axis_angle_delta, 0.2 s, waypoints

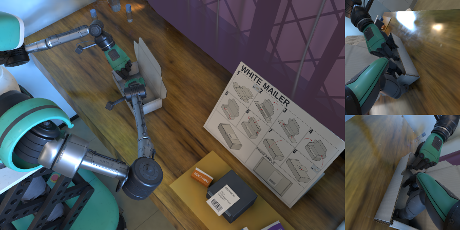R 476 -93 16, 24 -7 -97, 37 93 2, 45, tips 9 5 123, 13 85 125, 6 44 73, -10 40 65, -21 40 58. L 513 36 23, 27 -6 -96, 26 97 1, 9, tips 15 -29 124, 16 -60 124, 7 -46 67, -10 -42 59, -22 -40 53. Base. Camera -26 -786 1185, 39 39 -84, 70 -71 0

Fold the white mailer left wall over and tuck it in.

right position: -0.1 -0.2 -1.7; rotation: 0.56 0.82 0.11 1.1; gripper: 4.2; thumb: 0.6 0.3 0.1; index: 0.1 0.1 0.0; middle: 0.0 0.0 0.0; ring: 0.0 0.0 0.0; little: 0.1 0.0 -0.1
left position: 0.3 0.4 0.0; rotation: -0.51 0.53 -0.68 0.7; gripper: 0.0; thumb: 0.5 -3.2 -1.3; index: 0.4 2.1 -0.9; middle: 0.0 0.3 -0.2; ring: 0.0 0.1 0.0; little: 0.1 0.0 0.1
base: 0.0 0.0 0.0
